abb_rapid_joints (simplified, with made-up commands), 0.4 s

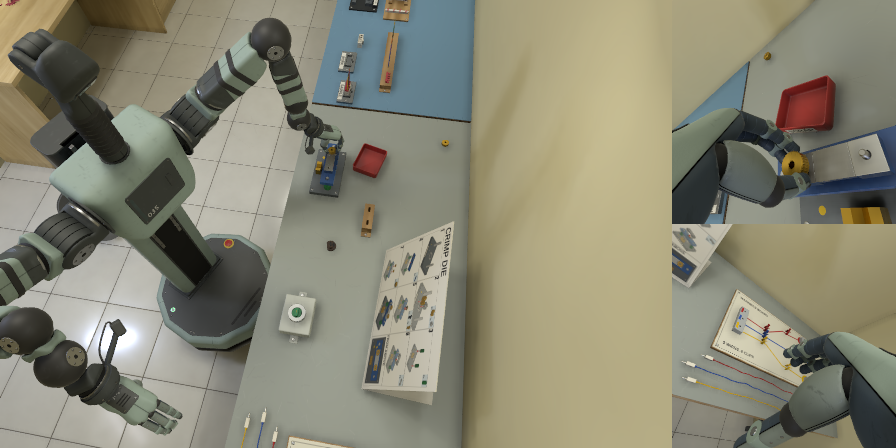R joints 163 57 43 105 71 -14 -47, 478 -343 386, 0 0 -100, 100 0 0, 81, tips 13 -10 103, 18 89 104, 3 90 105, -11 90 102. L joints 146 32 -41 132 0 33 5, 310 492 102, 0 -2 -100, -58 -81 2, 18, tips 12 -24 104, 20 -54 105, 6 -54 105, -8 -36 46. Torso joints 755. Base. Camera 800 -204 1241, -26 37 -89, 83 55 -1
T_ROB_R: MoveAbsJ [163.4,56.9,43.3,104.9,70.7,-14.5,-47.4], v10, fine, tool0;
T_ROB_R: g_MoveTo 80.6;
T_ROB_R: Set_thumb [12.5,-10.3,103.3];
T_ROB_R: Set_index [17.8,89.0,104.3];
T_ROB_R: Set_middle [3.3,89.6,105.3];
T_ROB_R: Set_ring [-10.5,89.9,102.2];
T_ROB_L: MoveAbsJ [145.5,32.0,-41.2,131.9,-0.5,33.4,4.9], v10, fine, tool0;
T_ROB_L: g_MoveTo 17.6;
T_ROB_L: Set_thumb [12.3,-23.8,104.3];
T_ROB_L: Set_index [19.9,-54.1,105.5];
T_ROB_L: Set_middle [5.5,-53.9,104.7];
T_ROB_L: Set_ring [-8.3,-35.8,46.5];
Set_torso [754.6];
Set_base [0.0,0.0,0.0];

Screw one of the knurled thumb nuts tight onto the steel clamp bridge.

T_ROB_R: MoveAbsJ [163.4,56.8,43.4,104.8,70.8,-14.5,-47.5], v10, fine, tool0;
T_ROB_L: MoveAbsJ [149.3,41.6,-60.4,123.0,-39.6,12.9,-55.3], v200, fine, tool0;
T_ROB_L: g_MoveTo 2.9;
T_ROB_L: Set_thumb [13.3,-45.4,96.4];
T_ROB_L: Set_index [18.0,-42.1,101.6];
T_ROB_L: Set_middle [5.2,-45.7,101.6];
T_ROB_L: Set_ring [-8.3,-35.9,46.4];
Set_base [0.1,0.2,0.0];
